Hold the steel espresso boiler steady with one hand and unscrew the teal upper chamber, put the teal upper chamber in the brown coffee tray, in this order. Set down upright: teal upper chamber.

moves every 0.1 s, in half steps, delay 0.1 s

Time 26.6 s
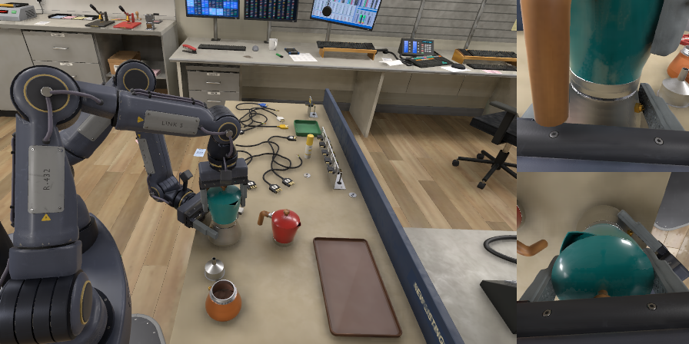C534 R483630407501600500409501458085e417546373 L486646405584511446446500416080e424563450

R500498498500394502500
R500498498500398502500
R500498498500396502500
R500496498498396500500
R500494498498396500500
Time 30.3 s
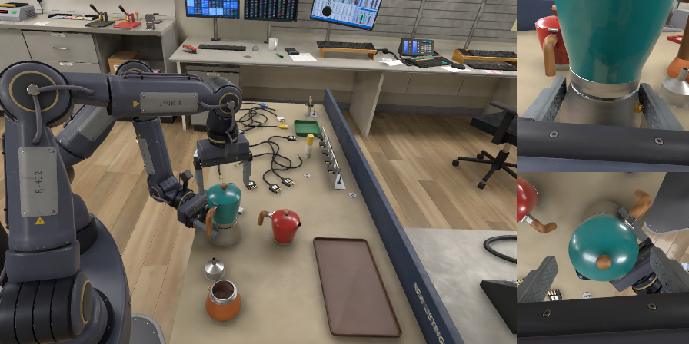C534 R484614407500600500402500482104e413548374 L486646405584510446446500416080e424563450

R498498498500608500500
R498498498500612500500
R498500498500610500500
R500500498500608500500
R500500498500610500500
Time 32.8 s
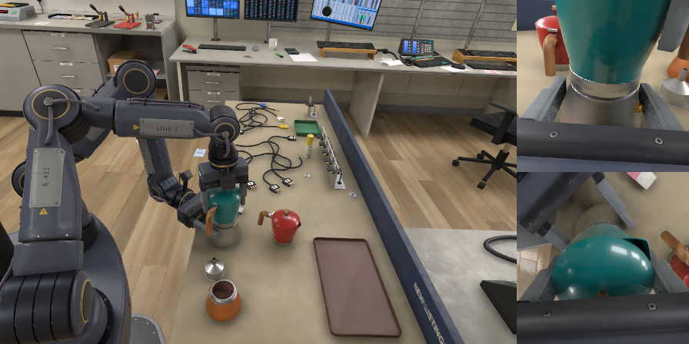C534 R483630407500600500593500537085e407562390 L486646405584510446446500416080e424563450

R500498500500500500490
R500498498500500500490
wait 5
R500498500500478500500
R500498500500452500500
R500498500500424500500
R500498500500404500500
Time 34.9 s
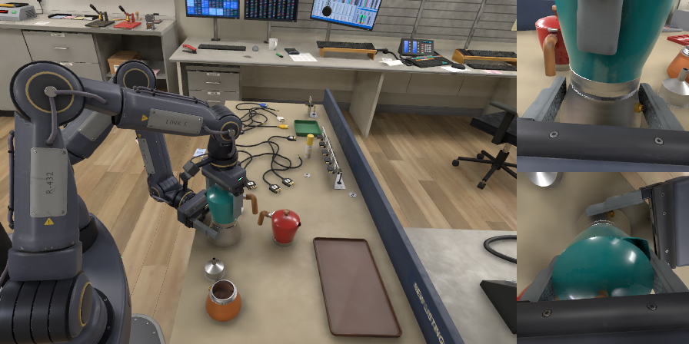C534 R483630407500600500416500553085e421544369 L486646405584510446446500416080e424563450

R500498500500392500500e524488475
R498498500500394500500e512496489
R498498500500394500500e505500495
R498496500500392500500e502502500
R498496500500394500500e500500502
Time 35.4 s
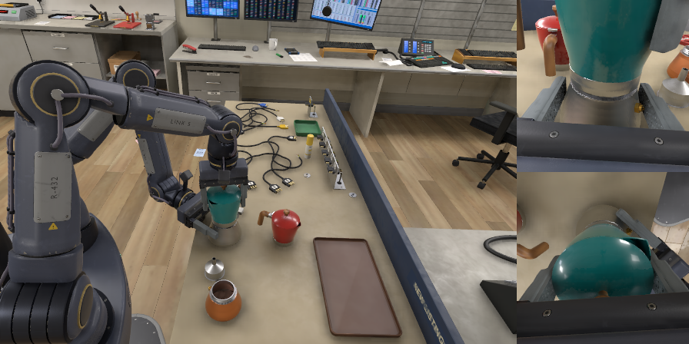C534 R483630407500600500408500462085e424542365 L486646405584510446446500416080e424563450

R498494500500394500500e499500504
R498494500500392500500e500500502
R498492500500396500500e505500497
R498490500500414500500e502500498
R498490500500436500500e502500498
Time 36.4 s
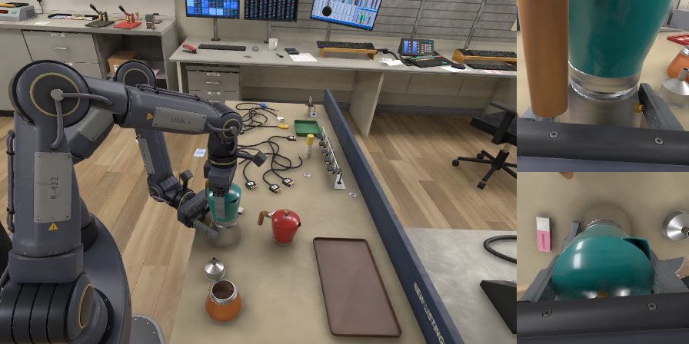C534 R483629407500600500488500401085e424542365 L486646405584510446446500416080e424563450

R500492498
R500486498
R498476498
R498470498
R498464498
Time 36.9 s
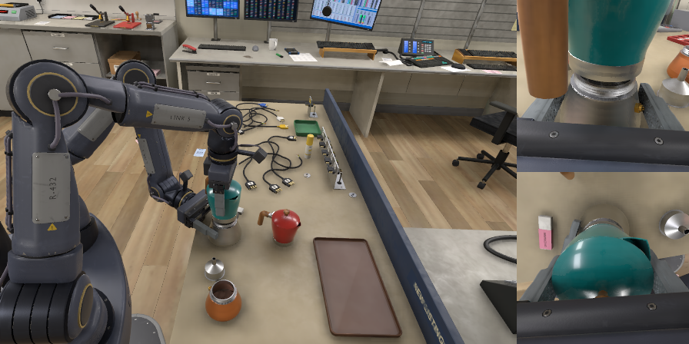C534 R484624407500600500488500401085e423541363 L486646405584510446446500416080e424563450

R498464498
R498476500
hold
hold
R500496498
hold
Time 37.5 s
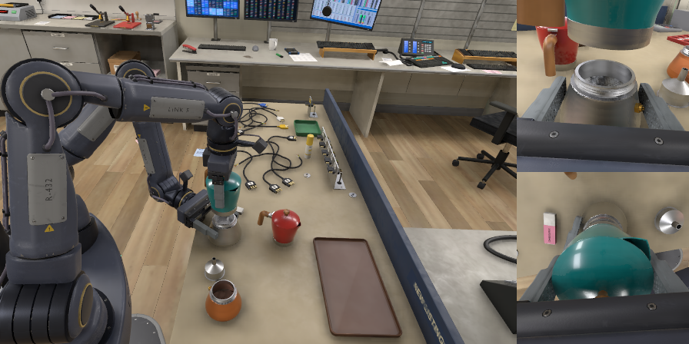C534 R483620407500600500488500401085e423540362 L486646405584510446446500416080e424563450

R498494484500502500500 L496506499501500504530
R496492457500504500500 L496502499
R494486426500506500500 L496500499
R491484404500506500500
R490484396500508500500
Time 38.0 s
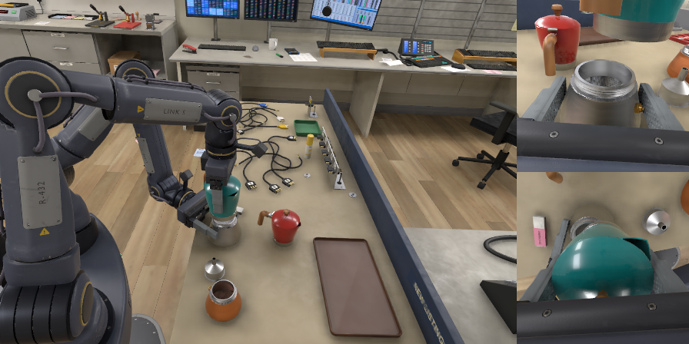C534 R483618396500600500485500401085e420536351 L486646405584512446446500416086e424563450

R491486392500508500500
R491486392500508500500 L489496505
R491486392498508500500 L471494516e489492507
R493488394498508500500 L456488526
R494492400500508500500e490504412 L449482531
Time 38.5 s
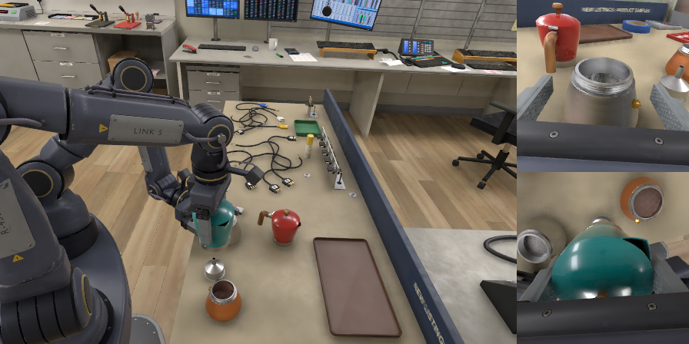C534 R481615368500600500478500402085e418533323 L482645408584512446446500416110e421561451

R495494406500506502500e467504465 L447476531502500502500
R502492401498506500500e454502500 L447468535507500511500
R518492402498508500500e469502506 L447458531513500520500
R549498424498510500500e527502484 L454450526516502527500
R577502454498508500500 L461446521516500527500
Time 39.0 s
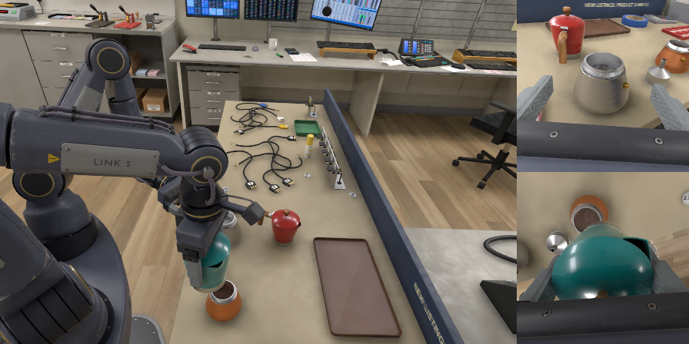C534 R483614344500600501472500404085e414534318 L468637416582524448446500416110e397545449

R583506483498506500500 L473454516515500522500
R574504502500506498500 L482466510510500516500
R573502514503506496500e633566383 L489472509509500511500
R584506520502508498500e636572424 L491482505505500507500
R595512527500508500500
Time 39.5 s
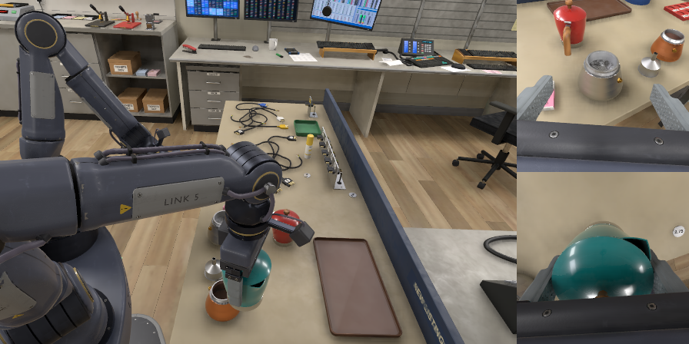C534 R503616341500600500466500406085e446546292 L463627420577542451446500416110e374538443

R603516530500508500500
R603516530500508498500 L500498500500500500500
R601516528500508498500
R599516528500508498500
R599518530502508498500
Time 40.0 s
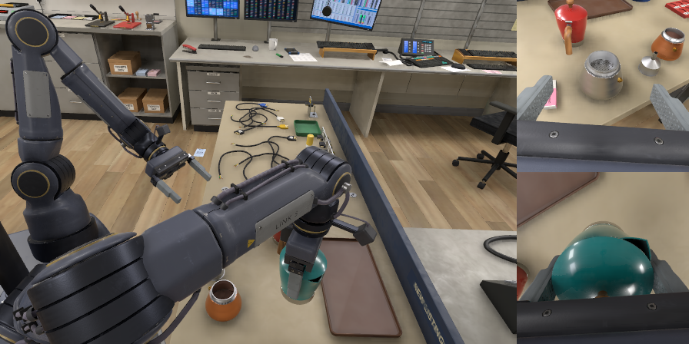C534 R530621349499600499459499409085e475563297 L463627420576542451446500416110e374538443

R597522530502508498500
R595532527500506498500
R589544525e560568561
R568562518
R543574510
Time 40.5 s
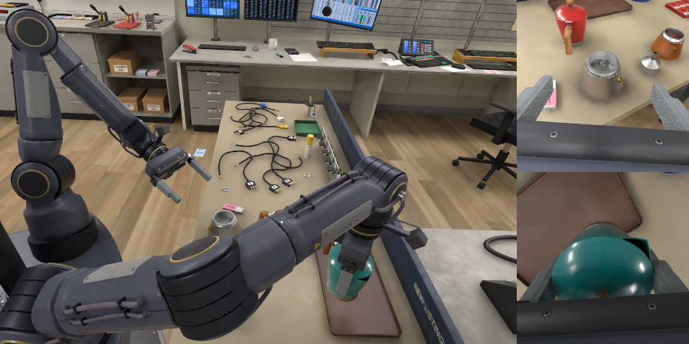C534 R554631356499600499455499411085e492579312 L463627420576542451446500416110e374538443

R522564503
R506544499
R500520498
R498504500
hold
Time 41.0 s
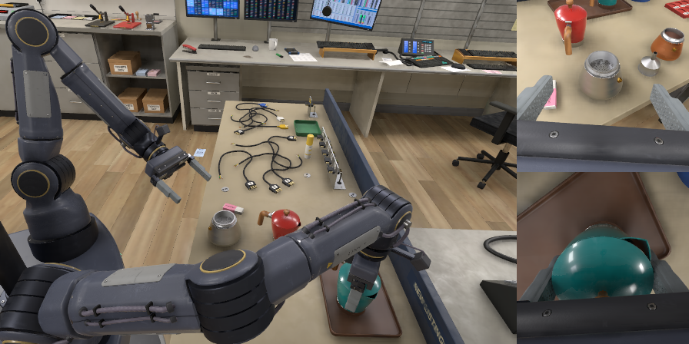C534 R559644357500600500455500411085e494584312 L463627420576542451446500416110e374538443

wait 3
R496496501 L496500501
hold
hold
R498496502
hold
R498498500500500498525
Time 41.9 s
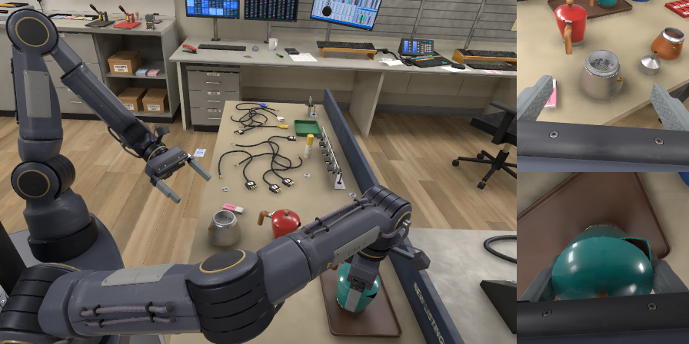C534 R559644357500600500455500411085e494584312 L463627420576542451446500416110e374538443

hold
R498498500 L498498500
hold
hold
hold
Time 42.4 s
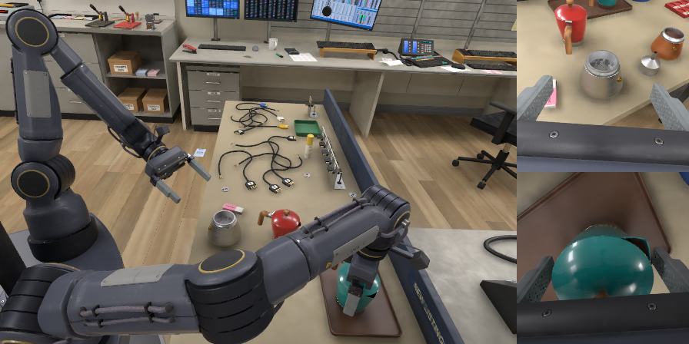C534 R559644357500600500455500411110e494583312 L463627420576542451446500416110e374538443

R498494500
R498474500
R496446499
R492422499
R488406496
R482412498503500490500e476462487
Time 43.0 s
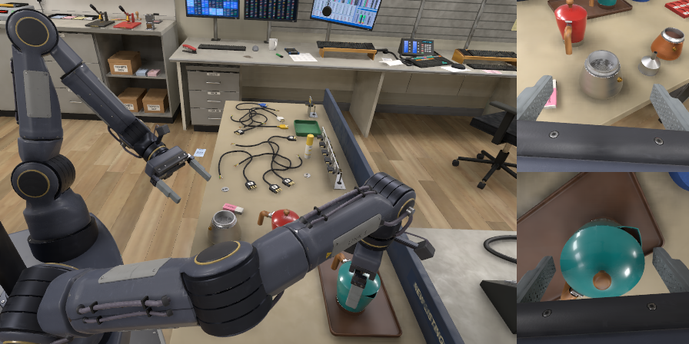C534 R558632357500600500455500411110e492578314 L463627420576542451446500416110e374538443

R478426495505500478500
R471438492506500471500
R467444493507500467500
R461456493509500467500
R455462490509500467500
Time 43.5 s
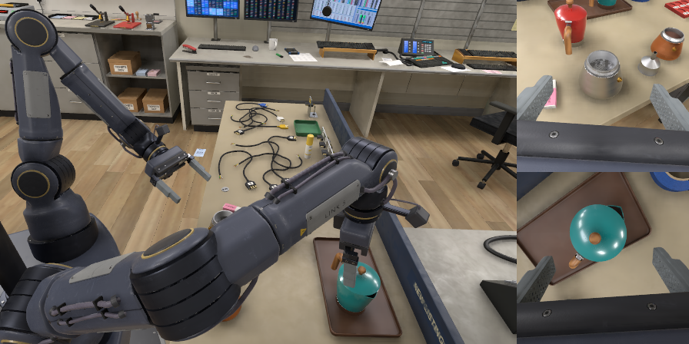C534 R552615356523597505457514411110e477563300 L463627420576542451446500416110e374538443

R453470489509500467500
R455476492506500471500
R470486496504500482500
R488494498
hold
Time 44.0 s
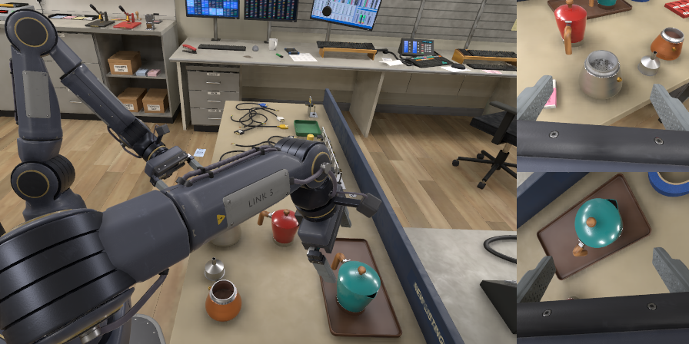C534 R542609354545589510462529412110e460552294 L463627420576542451446500416110e374538443

hold
hold
hold
hold
hold
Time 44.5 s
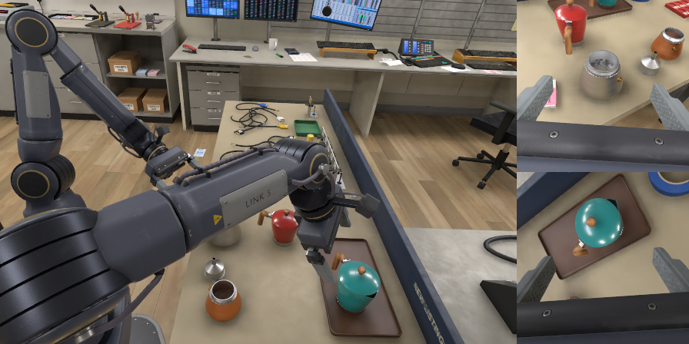C534 R542610354544589510461529412110e460552294 L463627420576542451446500416110e374538443

hold
hold
hold
hold
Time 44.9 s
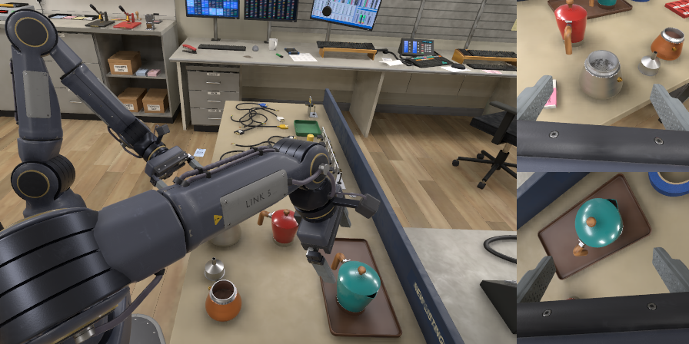C534 R542610354544589510461529412110e460552294 L463627420576542451446500416110e374538443

hold
hold
hold
hold
hold
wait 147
done
